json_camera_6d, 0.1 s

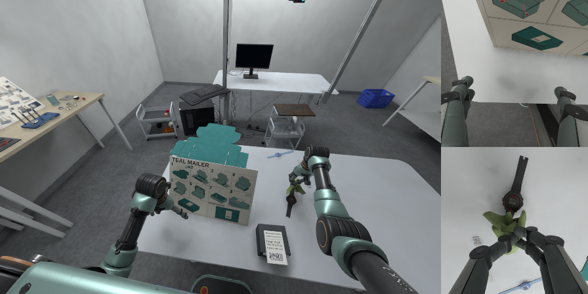R 401 189 781, 1 69 72, -99 -11 12, 0, tips 0 -2 145, 12 7 145, -12 7 148. L -224 292 643, 0 72 70, 99 11 -11, 126, tips 0 75 145, 12 -74 147, -12 -74 147. Base. Head 9 44. Camera 792, 0 -72 -70
{"right": {"position": [0.401, 0.189, 0.781], "rotation": [-0.159, 0.717, -0.679, -0.987, -0.110, 0.115], "gripper": 0.000, "thumb": [0.000, -0.002, 0.145], "index": [0.012, 0.007, 0.145], "middle": [-0.012, 0.007, 0.148]}, "left": {"position": [-0.224, 0.292, 0.643], "rotation": [0.157, -0.688, 0.708, 0.988, 0.109, -0.114], "gripper": 0.126, "thumb": [0.000, 0.075, 0.145], "index": [0.012, -0.074, 0.147], "middle": [-0.012, -0.074, 0.147]}, "base": [0.000, 0.000, 0.000], "head": [0.158, 0.771]}

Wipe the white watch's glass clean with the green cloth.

{"right": {"position": [0.392, 0.202, 0.760], "rotation": [-0.159, 0.739, -0.654, -0.987, -0.114, 0.111], "gripper": 0.000, "thumb": [0.000, 0.030, 0.121], "index": [0.012, -0.016, 0.133], "middle": [-0.012, -0.022, 0.130]}, "left": {"position": [-0.224, 0.292, 0.643], "rotation": [0.157, -0.688, 0.708, 0.988, 0.109, -0.114], "gripper": 0.126, "thumb": [0.000, 0.075, 0.145], "index": [0.012, -0.074, 0.147], "middle": [-0.012, -0.074, 0.147]}, "base": [0.000, 0.000, 0.000], "head": [0.158, 0.771]}
